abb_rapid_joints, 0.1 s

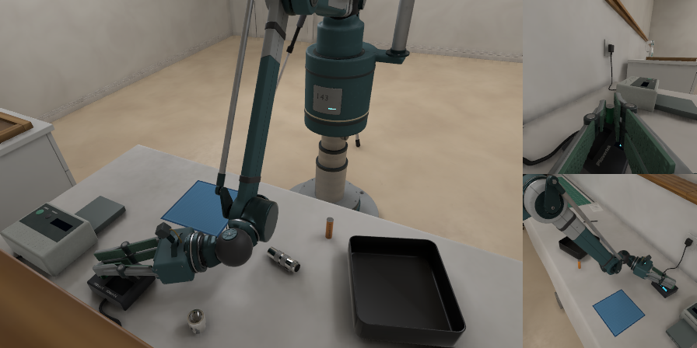R joints -6 76 146 -81 67 -94, 1156 -149 72, 49 -86 -14, -87 -50 1, 17. Torso joints 177. Camera 1394 439 687, -68 -43 -60, -49 87 -6
MoveAbsJ [-6.5,76.1,145.7,-81.2,67.0,-93.8], vmax, fine, tool0;
g_MoveTo 16.9;
Set_torso [176.6];

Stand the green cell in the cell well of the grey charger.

MoveAbsJ [-6.5,76.0,145.7,-81.1,67.0,-93.9], vmax, fine, tool0;
g_MoveTo 46.1;
